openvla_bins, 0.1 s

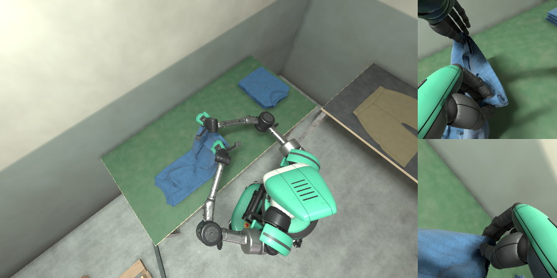R -35 -94 1244, 14 18 97, -71 -67 22, 0, tips 14 44 123, 20 57 126, 5 56 125, -12 51 122, -28 53 109. L 94 53 1173, 37 22 90, 54 74 -40, 0, tips 15 -43 123, 21 -57 126, 3 -55 125, -13 -51 121, -27 -53 109. Base. Camera 1366, -4 -42 -91

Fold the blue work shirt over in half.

137 124 137 126 128 130 1 128 128 128 128 128 128 128 128 128 128 128 128 128 128 128 137 123 137 127 124 127 2 128 128 128 128 128 128 128 128 128 128 128 128 128 128 128 128 128 128
